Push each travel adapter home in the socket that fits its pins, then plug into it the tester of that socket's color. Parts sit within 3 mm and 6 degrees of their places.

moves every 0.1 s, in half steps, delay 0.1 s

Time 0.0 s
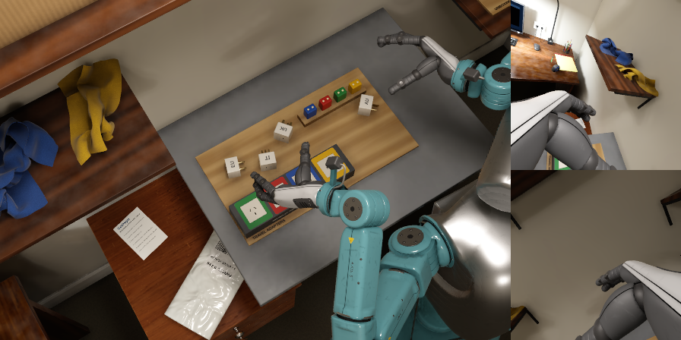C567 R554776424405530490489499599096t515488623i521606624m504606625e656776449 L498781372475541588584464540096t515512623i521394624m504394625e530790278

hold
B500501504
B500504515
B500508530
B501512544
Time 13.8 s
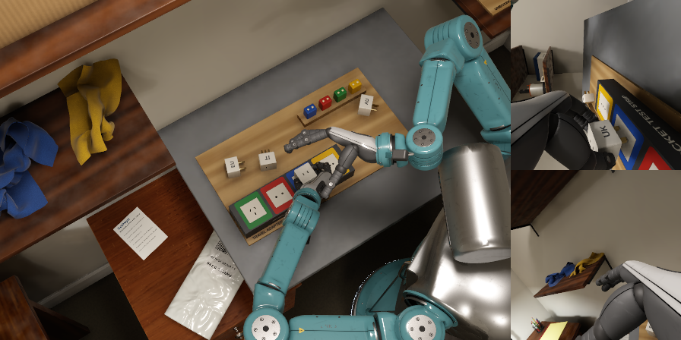C567 R511776366422530446443499582096t515488623i521606624m504606625e588776437 L514871401463571560415500448038t515481624i520428625m504427625e489822294

L498524500t505453480i500531489m501517494
L498530498499500496500t506450477i499534487m501518493
L500534498499500496500t507449476i498535486m500520493
L498540498499500496500m500520493
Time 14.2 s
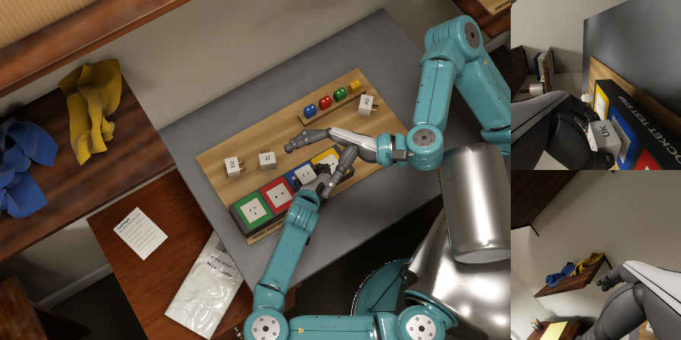C567 R511776366422530446443499582096t515488623i521606624m504606625e588776437 L514874401465571561415503448037t514480624i525429625m505427625e489825293

L498544498
L498536498495502497500
hold
L498514500494500503500
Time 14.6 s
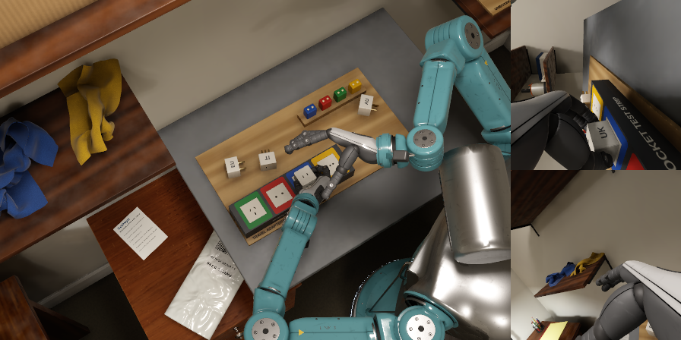C567 R511776366422530446443499582096t515488623i521606624m504606625e588776437 L514877401466570562415505448037t511480624i520428625m503427625e489826293

L500504500493500507500
L500502502
hold
hold
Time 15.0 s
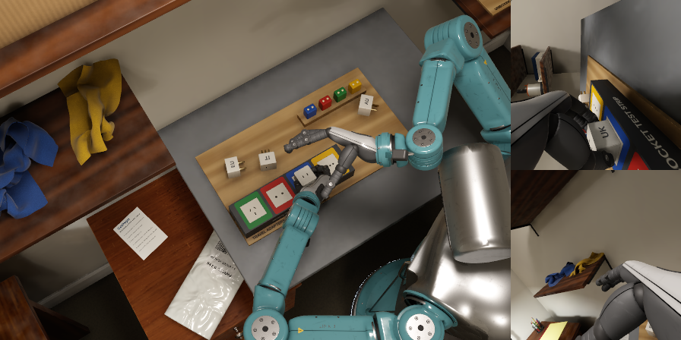C567 R511776366422530446443499582096t515488623i521606624m504606625e588776437 L514876401464571560415501448037t513480624i520428625m503428625e489826294

L498500500t503471492i500519495m501510497
L500498500t499500500i500501500m500501500
L500498500t500501500i500499500m500499500
Lt500501500i499499500m500499500
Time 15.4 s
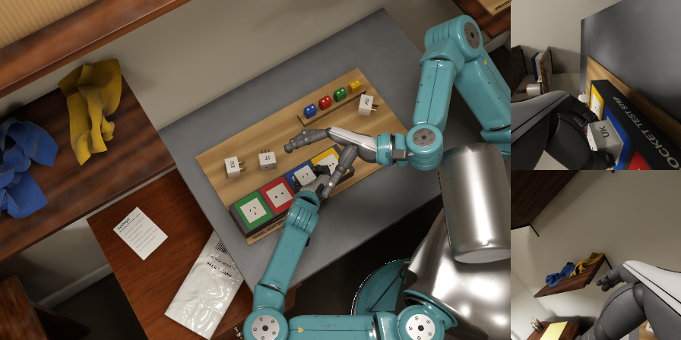C567 R511776366422530446443499582096t515488623i521606624m504606625e588776437 L515876401464571560415501448040t513482625i521427626m504427625e489825294

Lt500501500i500498500m500498500
Lt500502500i500498500m500498500
Lt501508500i500492500m500492500
Lt501506500i500492500m500492500
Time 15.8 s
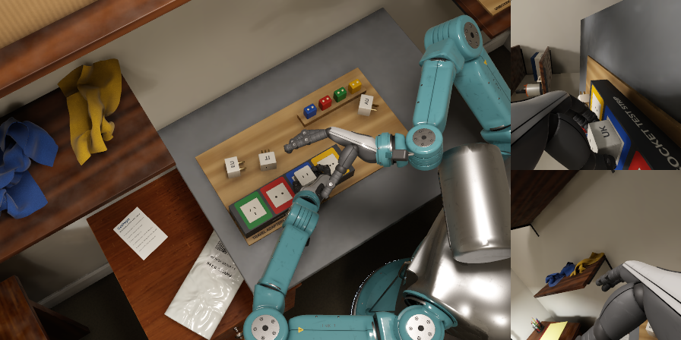C567 R511776366422530446443499582096t515488623i521606624m504606625e588776437 L514876401464571560415500448047t514485625i521423626m503423626e489825294

Lt501503500i500495500m501495500
Li501500500m501500500
L500500500t501499500
L500486500t501501500i500499500m500499500
L500462500i500498500
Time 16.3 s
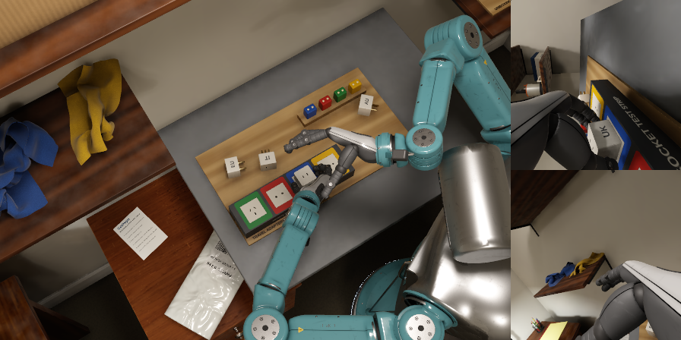C567 R511776366422530446443499582096t515488623i521606624m504606625e588776437 L514876401464571560415500448055t515488625i521419626m504418626e489825294

L498444500500496498500e500460498
L492440503497490492500t500501500
L487448504493484485500
L479460508492478479500
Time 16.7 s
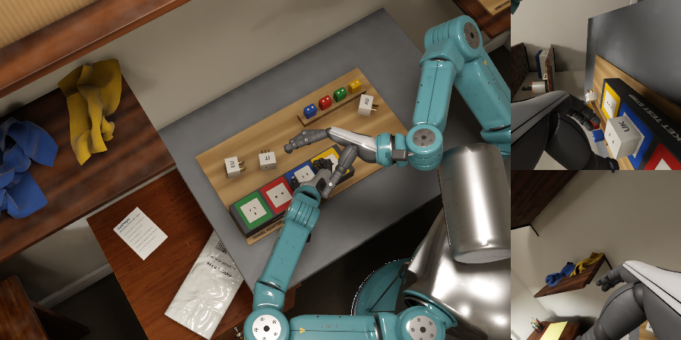C567 R511776366422530446443499582096t515488623i521606624m504606625e588776437 L513865401464573557417502444057t515489625i521417626m504417625e489817294

L472472511491474475500
L466480512489472475500
L460484513489472475500
L454488514489474475500
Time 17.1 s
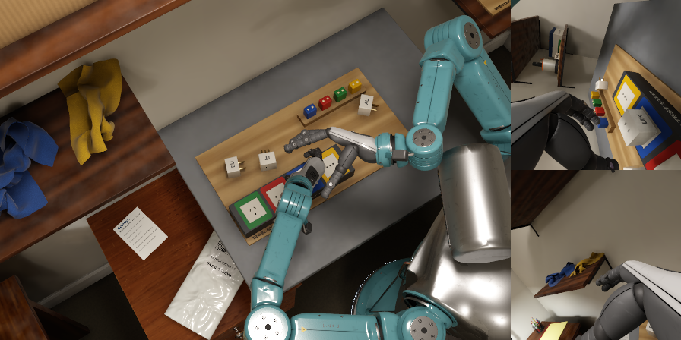C567 R511776366422530446443499582096t515488623i521606624m504606625e588776437 L507859403467583545430511429058t515490625i521417626m504417625e489815296

L448494516489474475500
L446498518489472475500
L442502519489472475500e502498522
L440504517489472475500e502500524
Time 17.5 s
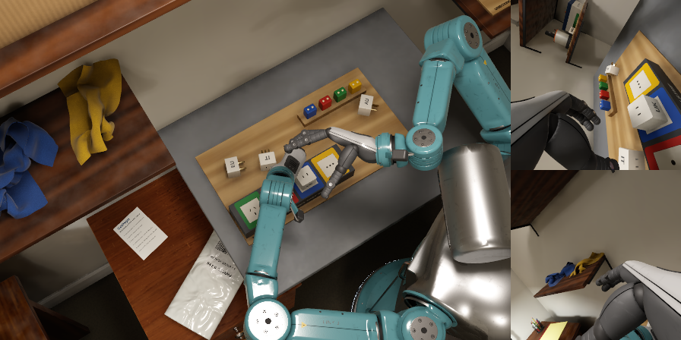C567 R511776366422530446443499582096t515488623i521606624m504606625e588776437 L497858406476591533448516416058t515490625i521417626m504417625e489815300

L440508517490472477500e502504524
L440512517490472477500e502512532
L438514519492474477500e504510532
L440514517491474475500
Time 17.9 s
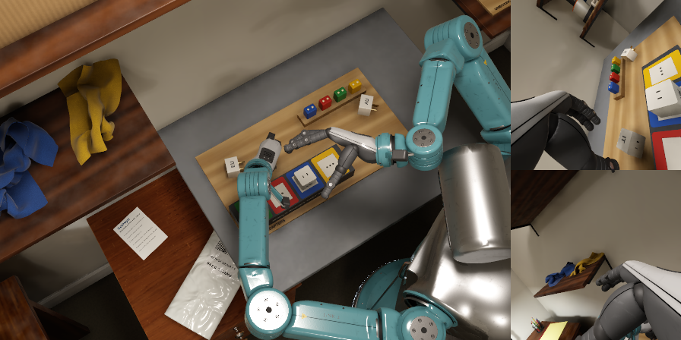C567 R511776366422530446443499582096t515488623i521606624m504606625e588776437 L485860409487597522469517407058t515490625i521417626m504417625e490817306

L442518517489472475500
L446520516489472475500
L448520516490472477500
L452520513490472477500
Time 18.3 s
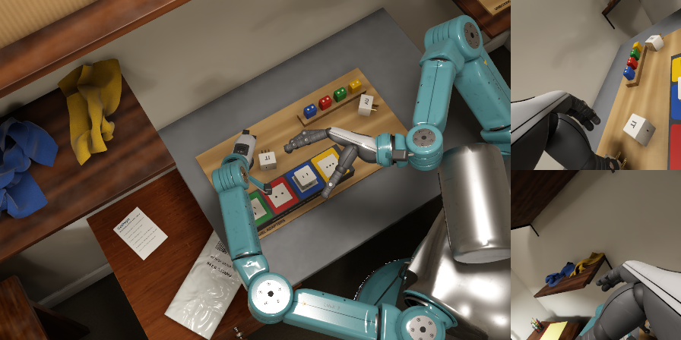C567 R511776366422530446443499582096t515488623i521606624m504606625e588776437 L474864412502599514490514401058t515490625i521417626m504417625e492820316

L457524512490472477500
L465524510490472477500
L473526507490474477500
L479526506492476479500
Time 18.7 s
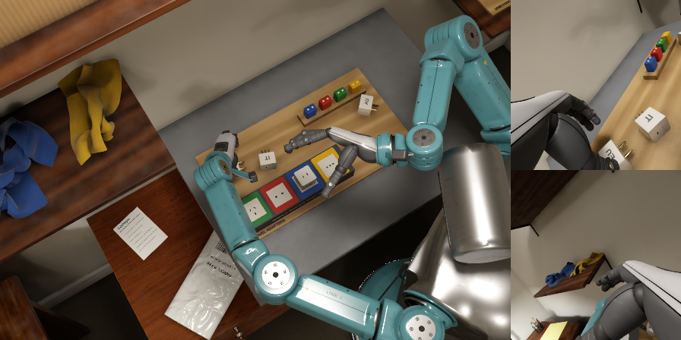C567 R511776366422530446443499582096t515488623i521606624m504606625e588776437 L466869414517598508512506401058t515490625i521417626m504417625e495823326

L486522502493482485500
L494512501
hold
hold
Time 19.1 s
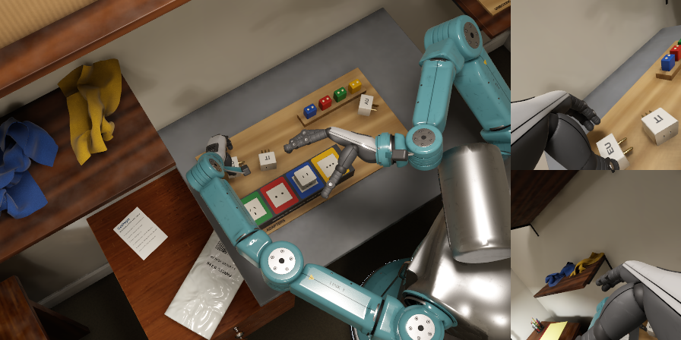C567 R511776366422530446443499582096t515488623i521606624m504606625e588776437 L464872414525597506522501402058t515490625i521417626m504417625e498825330

L496520501500500500500
L494540503
L498550502
L500544502
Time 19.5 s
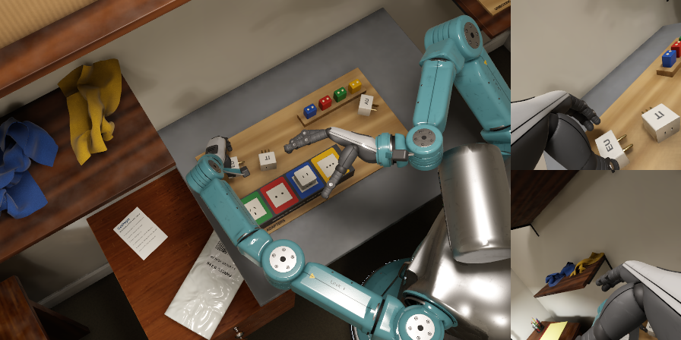C567 R511776366422530446443499582096t515488623i521606624m504606625e588776437 L463878415525597506522500402058t515490625i521417626m504417625e499828333

L500536500
L500526500
L500514500
hold
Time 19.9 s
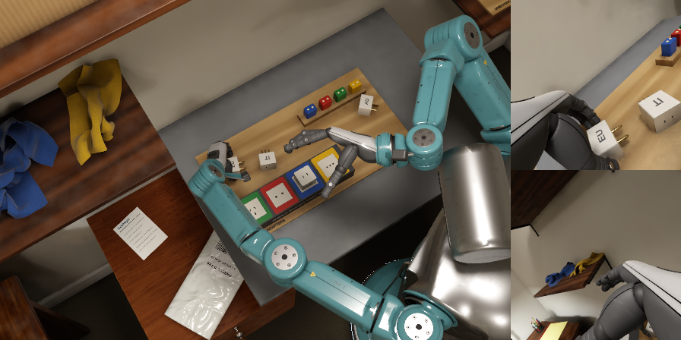C567 R511776366422530446443499582096t515488623i521606624m504606625e588776437 L463884415525597506522501402058t515490625i521417626m504417625e500831334

hold
L500500500t500497500i500502500m500503500
Lt500495500i500505500m500505500
Lm500505500
Lt500496500i500505500m500505500
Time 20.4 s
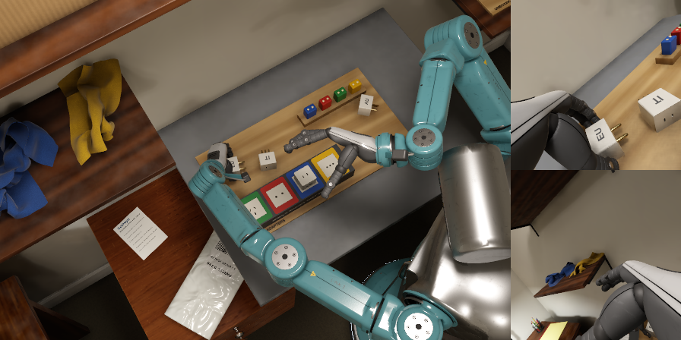C567 R511776366422530446443499582096t515488623i521606624m504606625e588776437 L463885415525597506522501402051t515487625i521420626m504420626e500831334

Lt500496500i500505500m500505500
Lt500496500i500506500m500505500
Lt500496500i500506500m500505500
Lt500501500i500506500m500506500
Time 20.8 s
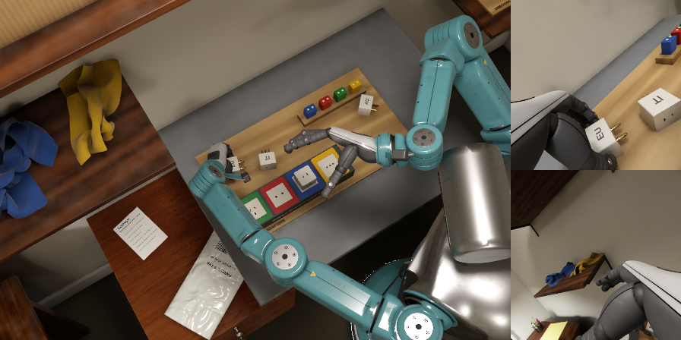C567 R511776366422530446443499582096t515488623i521606624m504606625e588776437 L463885415525597506522501402042t515483625i521426626m504426626e500831334

Lt500494499i500504499m500502499
Lt501483497i500509498m500503498
Lt502472493i499513496m500505497
Lt502472493i499515496m500507498
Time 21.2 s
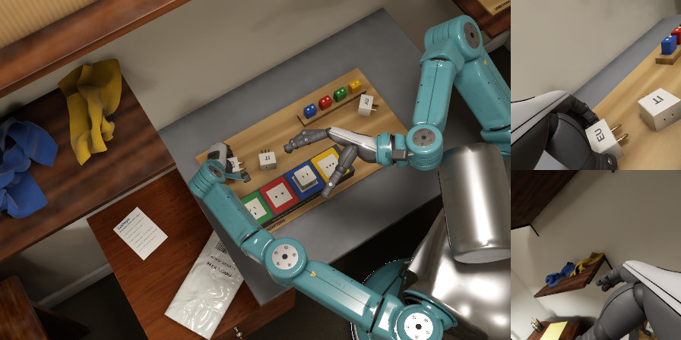C567 R511776366422530446443499582096t515488623i521606624m504606625e588776437 L463885415525597506522501402039t515482624i521428625m504427625e500831334

L500496500t502473493i499518495m500510498
L502474498
L506452497501502504500
L511446494505510515500e470462446
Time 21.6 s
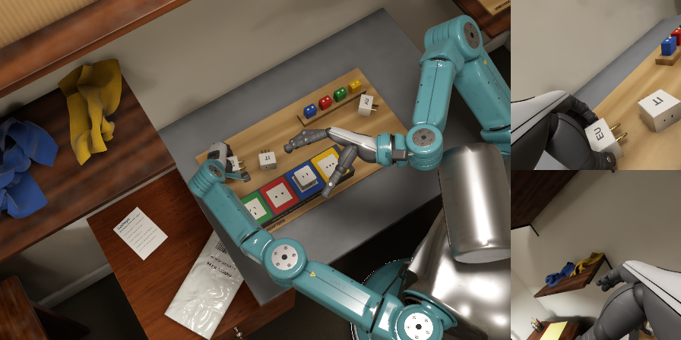C567 R511776366422530446443499582096t515488623i521606624m504606625e588776437 L464881415525597506522501402038t515481624i521428625m504428625e498829331

L515454491511516525500e467462433
L520460486514518530500
L523464484514520530500
L527466483514522530500
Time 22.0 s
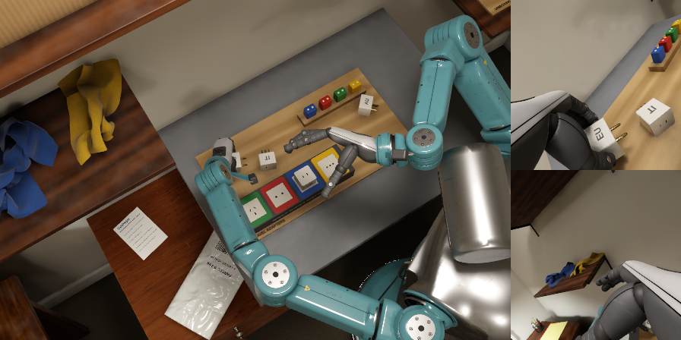C567 R511776366422530446443499582096t515488623i521606624m504606625e588776437 L466872413508599512510511401038t515481624i521428625m504428625e492822316

L529470482514520530500
L531472480514520530500
L533476480514520530500
L533480478512520530500
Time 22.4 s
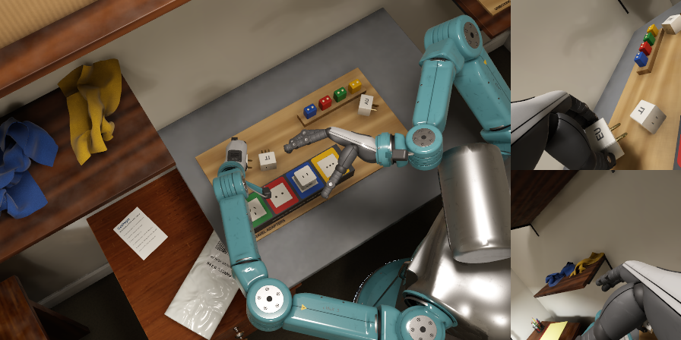C567 R511776366422530446443499582096t515488623i521606624m504606625e588776437 L471866409488597521492521402038t515481624i521428625m504428625e490818304

L533482478512520530500e498480454
L534486476514520530500e499480451
L534488476514520530500e500490453
L534492476512520530500
